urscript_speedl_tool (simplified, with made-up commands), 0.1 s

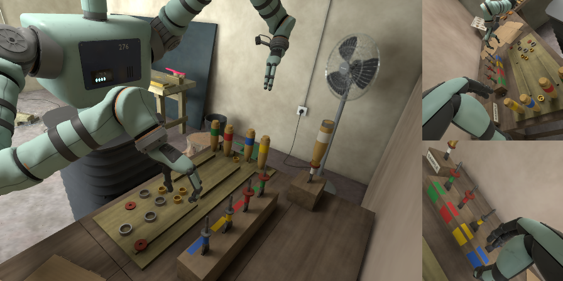R -47 342 390, 3 100 -1, 90 -3 -43, 42, tips 12 12 105, 21 67 106, 6 67 106. L 210 214 816, 0 100 0, 25 0 97, 81, tips 13 10 103, 20 -89 104, 5 -89 105. Base. Camera 491, 2 48 88, 100 -5 0

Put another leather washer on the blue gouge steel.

right: speedl(in_tool([-0.146, -0.152, 0.156, 0.04, -0.02, 0.15]), a=5)
right: rq_move(120)
right: set_thumb([0.000, 0.000, 0.000])
right: set_index([0.000, 0.000, 0.000])
right: set_middle([0.000, 0.000, 0.000])
left: speedl(in_tool([0.000, 0.000, 0.000, 0.00, 0.00, 0.00]), a=5)
left: rq_move(0)
left: set_thumb([0.000, 0.000, 0.000])
left: set_index([0.000, 0.000, 0.000])
left: set_middle([0.000, 0.000, 0.000])
set_base([0.000, 0.000, 0.00])
